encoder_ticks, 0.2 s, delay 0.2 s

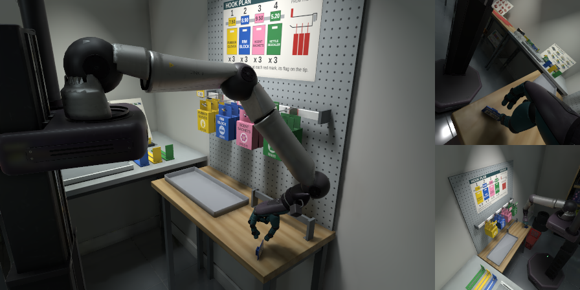R joints -5 98 -30 55 -122 -82 7, 478 -14 65, -9 8 -99, -70 71 12, 16, tips 15 31 124, 24 62 126, 6 62 125, -10 40 66, -21 39 60. Torso joints 913. Base. Camera 84 -667 606, 34 89 -31, 93 -35 0
1995,3160,1709,2669,663,1112,2122,16,15,31,124,24,62,126,6,62,125,-10,40,66,-21,39,60,913,0,0,2048

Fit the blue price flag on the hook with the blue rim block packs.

1997,3176,1707,2647,660,1113,2125,16,15,31,124,24,62,126,6,63,125,-10,40,66,-21,39,60,913,0,0,2048
